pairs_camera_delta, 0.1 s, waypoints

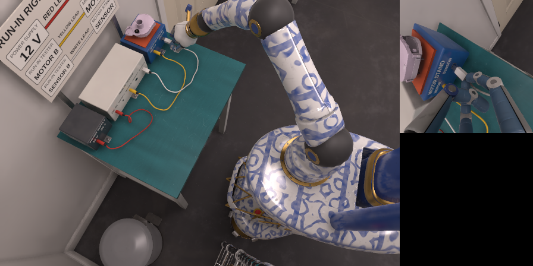R -105 -353 1145, -53 1 85, 71 55 43, 14, tips 0 28 102, 7 3 145, -9 3 145. Base. Camera 1021, -2 -32 -95

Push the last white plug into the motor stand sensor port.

position x=-3 y=-1 z=+1 rotation rx=+0.0 ry=+0.1 rz=+0.1 grip=-14 thumb thumb_x=+0 thumb_y=+0 thumb_z=+0 index index_x=-13 index_y=-1 index_z=-6 middle middle_x=+12 middle_y=-1 middle_z=-6 | base forward=+0 left=+0 turn_left=+0.0
